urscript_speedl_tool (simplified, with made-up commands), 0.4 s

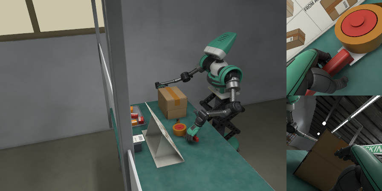R 189 942 1890, 22 50 -84, 14 -87 -48, 96, tips 15 -12 123, 21 104 125, 4 106 125, -12 107 122, -28 105 102. L 331 1004 1241, 23 97 11, 94 -25 23, 14, tips 33 -31 124, 23 -66 121, 5 -55 114, -12 -52 112, -26 -58 106. Base. Camera 1021, -2 45 89, 100 5 0

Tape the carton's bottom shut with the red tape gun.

right: speedl(in_tool([0.000, 0.000, 0.000, 0.00, 0.00, 0.00]), a=5)
right: rq_move(0)
right: set_thumb([0.000, 0.000, 0.000])
right: set_index([0.000, 0.000, 0.000])
right: set_middle([0.000, 0.000, 0.000])
right: set_ring([0.000, 0.000, 0.000])
right: set_little([0.000, 0.000, 0.000])
left: speedl(in_tool([0.000, 0.000, 0.000, 0.00, 0.00, 0.00]), a=5)
left: rq_move(47)
left: set_thumb([-0.024, 0.035, 0.000])
left: set_index([-0.009, -0.052, -0.006])
left: set_middle([-0.001, -0.021, 0.005])
left: set_ring([0.003, -0.030, 0.006])
left: set_little([0.000, -0.036, 0.003])
set_base([0.000, 0.000, 0.000])
